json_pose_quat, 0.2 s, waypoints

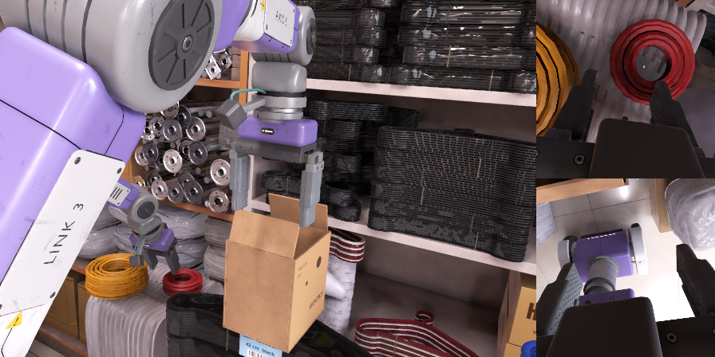R 446 -214 1079, 0 0 -100, 0 -100 0, 94. L 700 216 765, 46 9 -88, 20 -98 1, 53. Camera -37 -465 1264, 85 46 -25, 49 -87 6
{"right": {"position": [0.446, -0.214, 1.079], "rotation": [0.000, -1.000, 0.000, 0.000], "gripper": 0.094}, "left": {"position": [0.700, 0.216, 0.765], "rotation": [0.020, -0.965, -0.096, -0.242], "gripper": 0.053}}

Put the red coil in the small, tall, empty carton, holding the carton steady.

{"right": {"position": [0.447, -0.214, 1.079]}, "left": {"position": [0.722, 0.220, 0.744], "rotation": [0.024, -0.957, -0.095, -0.273], "gripper": 0.054}}
